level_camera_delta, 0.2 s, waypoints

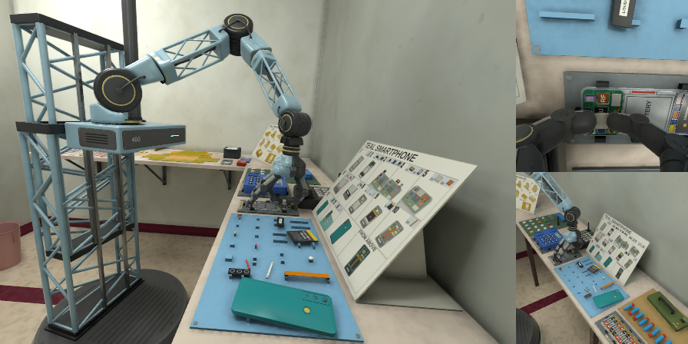R 110 292 805, -4 100 0, -100 -4 5, 11, tips 0 -19 158, 30 116 164, 0 15 160, -30 115 164. Camera 314, 1 22 97, 100 -6 0

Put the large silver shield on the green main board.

R499507499500502500496t500500499i500500500m500498500r500500500
